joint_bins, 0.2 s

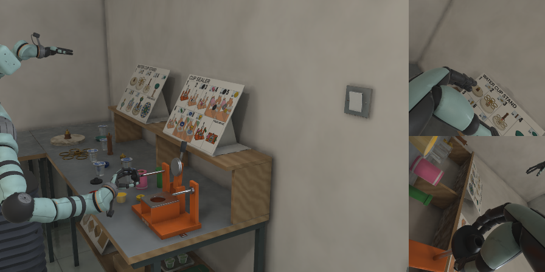R joints 1 61 -17 106 22 33 -56, 500 -319 148, 100 0 0, 0 93 37, 50, tips 13 8 104, 19 70 105, 4 71 105. L joints 30 106 29 125 -140 87 -60, 447 328 597, 87 -47 -15, -47 -88 4, 81, tips 13 10 103, 18 -89 104, 3 -89 105. Torso joints 228. Base. Camera -50 -1712 731, 51 81 -27, 85 -53 0

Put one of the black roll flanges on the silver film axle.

133 129 125 125 129 124 131 111 128 128 128 128 128 128 128 128 128 128 128 128 128 128 128 128 255 128 128 128 128 128 128 128 128 128 128 128 128 128
